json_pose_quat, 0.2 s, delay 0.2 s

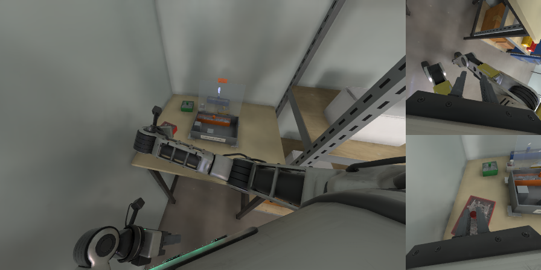R 546 20 903, 77 -18 -61, -23 -97 0, 14. L 163 60 816, -9 -56 -82, -37 -75 55, 32. Base. Head -18 50. Camera 113 -23 1339, 61 -20 -77, -31 -95 0
{"right": {"position": [0.546, 0.020, 0.903], "rotation": [0.049, 0.891, -0.104, 0.439], "gripper": 0.014}, "left": {"position": [0.163, 0.060, 0.816], "rotation": [0.298, 0.934, -0.194, 0.015], "gripper": 0.032}, "base": [0.000, 0.000, 0.000], "head": [-0.314, 0.878]}

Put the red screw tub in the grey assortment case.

{"right": {"position": [0.535, -0.081, 0.927], "rotation": [0.035, 0.893, -0.069, 0.443], "gripper": 0.000}}
